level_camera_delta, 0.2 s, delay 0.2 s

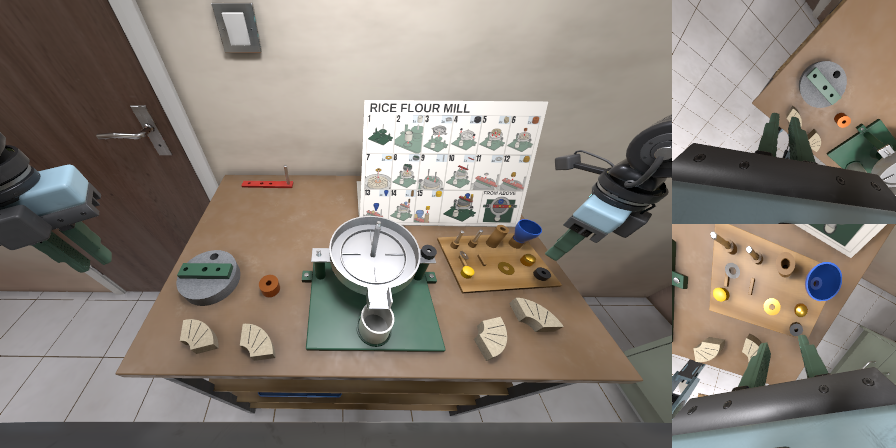R 422 357 277, -1 100 0, 81 0 59, 40. L -339 275 192, 0 100 0, 86 -1 51, 15. Base. Head 0 47. Camera 475, 0 73 68, 100 0 0

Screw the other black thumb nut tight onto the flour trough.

R524513501500513499503 L500500500 B500500500 E500499
